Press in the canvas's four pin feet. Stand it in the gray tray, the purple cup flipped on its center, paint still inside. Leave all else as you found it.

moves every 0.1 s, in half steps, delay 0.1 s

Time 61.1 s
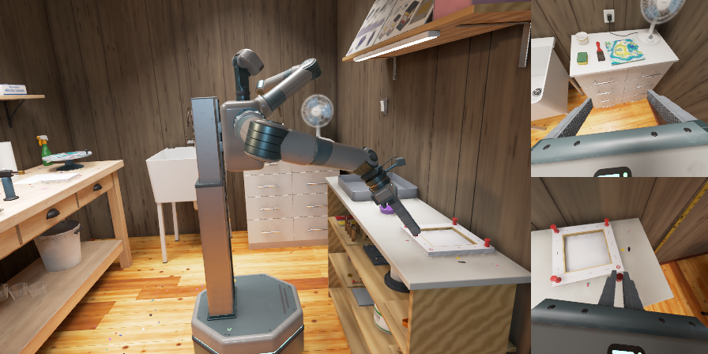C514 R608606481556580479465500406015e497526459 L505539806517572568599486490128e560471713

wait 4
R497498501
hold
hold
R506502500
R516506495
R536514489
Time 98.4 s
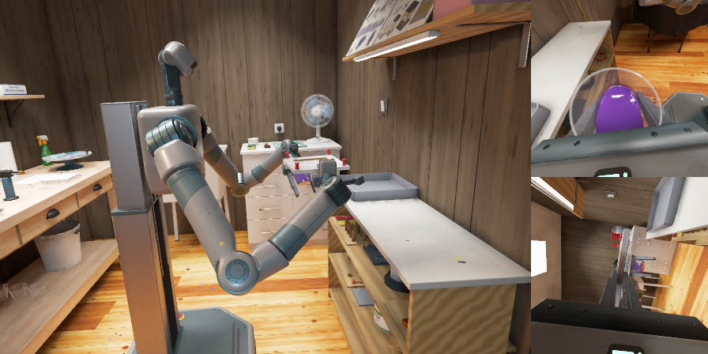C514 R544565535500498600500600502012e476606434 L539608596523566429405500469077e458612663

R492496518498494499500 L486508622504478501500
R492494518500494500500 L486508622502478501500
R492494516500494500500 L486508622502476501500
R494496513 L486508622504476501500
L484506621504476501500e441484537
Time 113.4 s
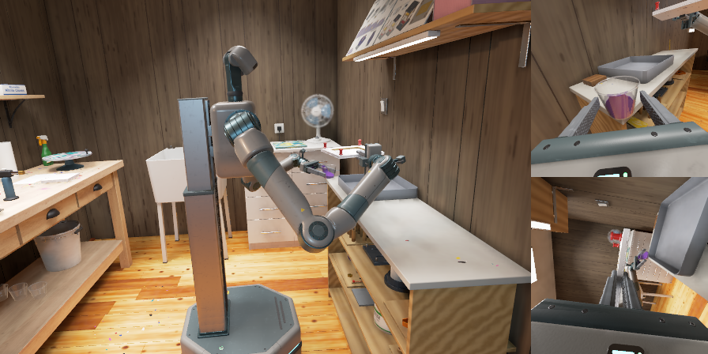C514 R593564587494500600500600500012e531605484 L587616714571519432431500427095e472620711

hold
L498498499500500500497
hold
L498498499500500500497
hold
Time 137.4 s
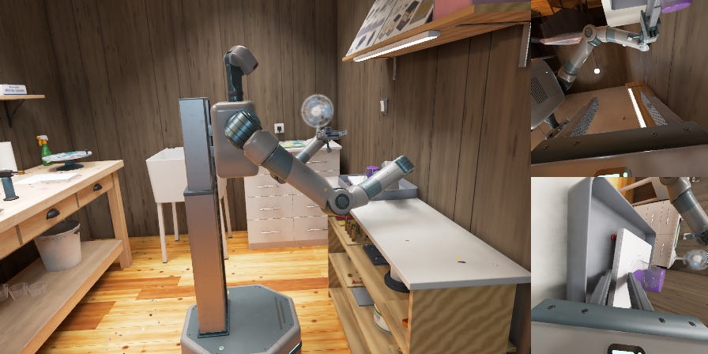C514 R626615630489557582503418557036e558599541 L585552669506481402600500506100e514610708

hold
hold
hold
R498496495
R498492489
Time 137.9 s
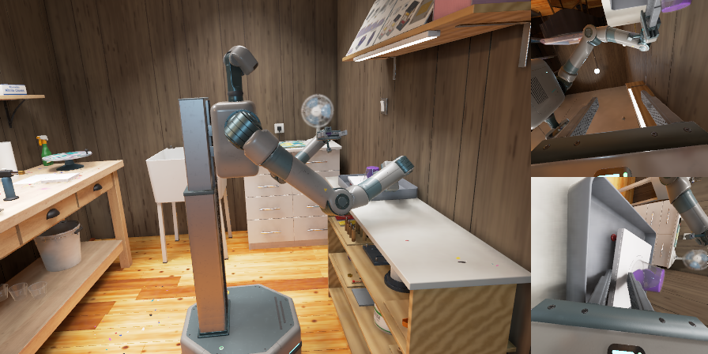C514 R626615630489557582503418557036e558599541 L585552669506481402600500506100e514610708

R497486478e502500494
R496478467e502498488
R497466459e505496480
R498452451e510490472
R497436442e514486465
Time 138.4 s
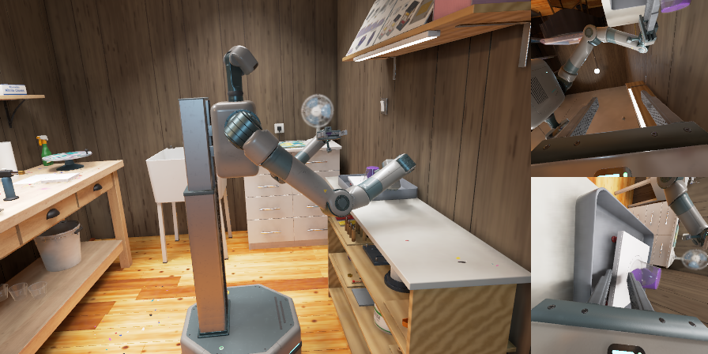C514 R625611625489556582503418557036e558599539 L585552669506481402600500506100e514610708

R497426435500500500540e517480462
R496418431500498500540e520474460
R497416429500498500536e520472460
R496416431e522468455
R495422435e523462440
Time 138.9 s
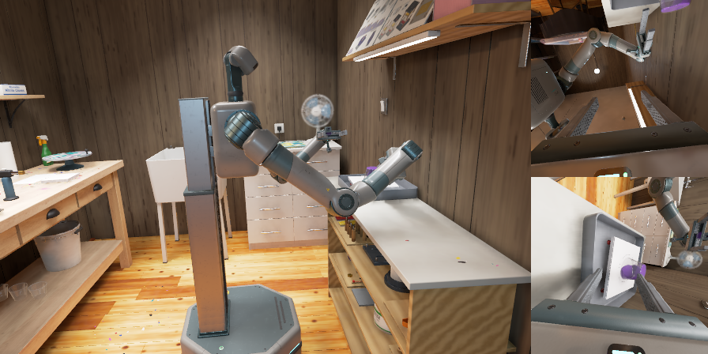C514 R625595611489557582502418557080e561596530 L585552669506481402600500506100e515610708

R497440448500500500500e518466447
R497458465
R498480482
hold
hold
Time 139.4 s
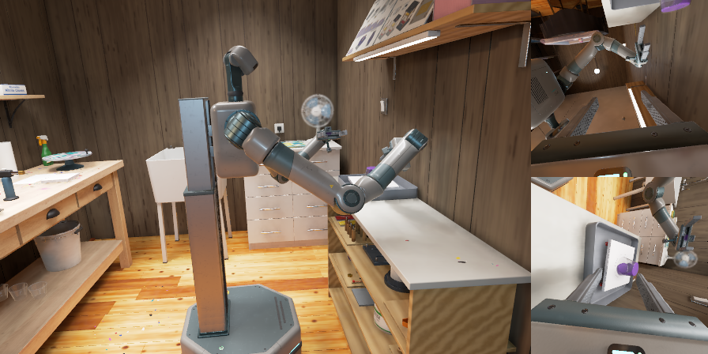C514 R624585602489557581502418557080e564590521 L585552669506481402600500506100e515610708

hold
L499500497502500501497
L501504496506498502500
L506512496511494504497
L512522496519490506497
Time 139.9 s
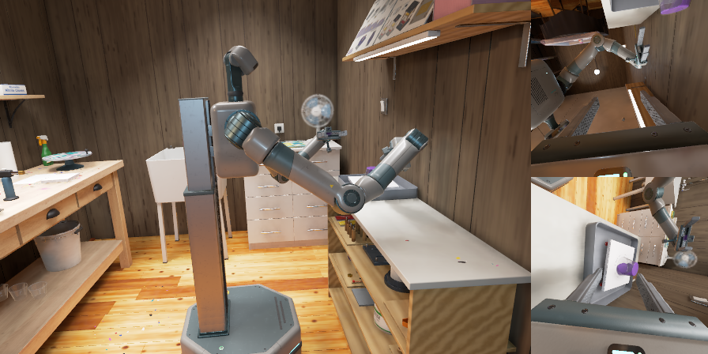C514 R625585602489557582502418557080e564590520 L586553669506482402600501506095e514610708

L518534496526486511497
L522544497533482515497
L525550496537480517497
L527552495538480517497
L527552495541480516497
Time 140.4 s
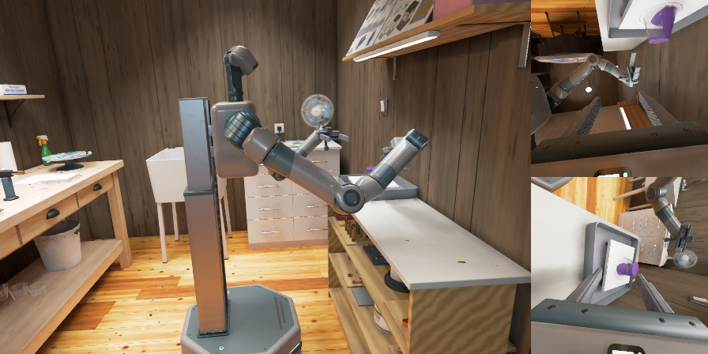C514 R625585602489557582502418557080e564590521 L590562668518505402598507518088e511607714

L529552495541480516497
L527552495541480516497
L527552495538480517497
L527552495538480517497
L529552495538480517497
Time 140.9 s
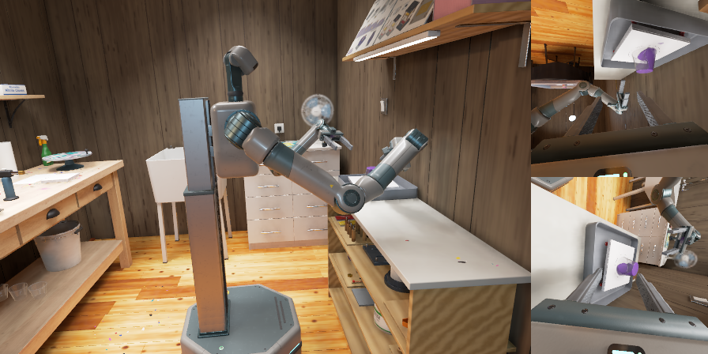C514 R625585602489557581502418557080e564590521 L597573667529536411593511535080e510602722

L528552497539480515497
L527554496539480515497e525476507
L527554496539480515497
L527554495538480517497
L529552495538480517497
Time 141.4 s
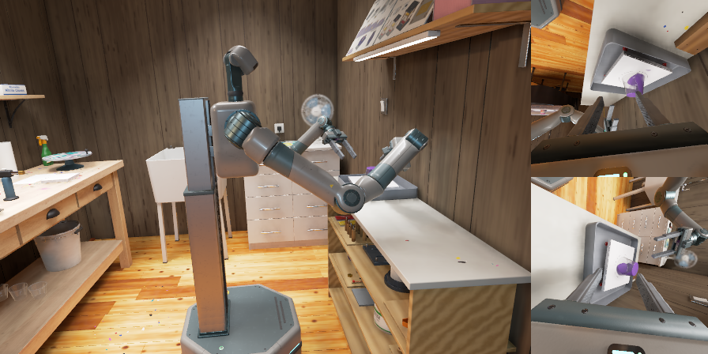C514 R625585602489557581502418557080e564590521 L603585667535563430585509551073e513596725

L528554497538480517497
L526558498539480515497
L524562498535482514497
L518564498528486512497
L513564498520490509497
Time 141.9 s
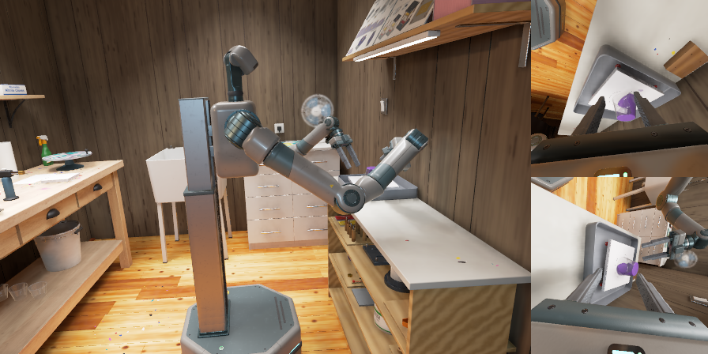C514 R625585602489557581502418557080e564590521 L609598666534583456576503565065e522592723

L507550498511494504497
L501532498506498502497
L498514499503500499497
L496504499500500500497
L498500499500500500497
